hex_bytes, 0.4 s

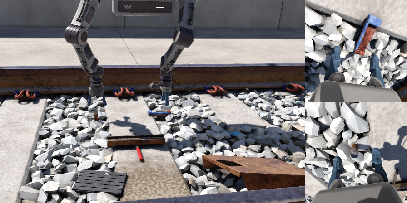R -277 648 1744, 0 100 1, 98 0 20, 72. L 91 645 1816, 0 100 0, -22 0 98, 72. Base. Camera 737, 1 34 94, 100 -3 0

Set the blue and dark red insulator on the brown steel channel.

8008008008008008000138008008008008008000007B37CA800
